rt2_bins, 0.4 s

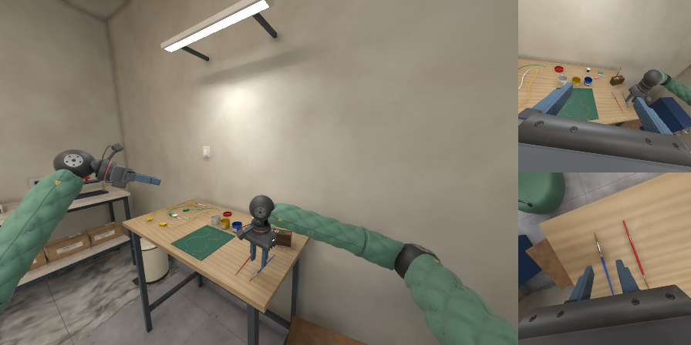R 694 -209 51, 2 5 -100, 84 55 5, 40. L 857 139 344, 25 -90 -36, -94 -31 13, 110. Camera 151 -30 494, 93 -31 -19, -32 -95 0

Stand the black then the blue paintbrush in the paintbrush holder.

0 127 128 118 120 131 135 161 128 128 128 128 128 128 0
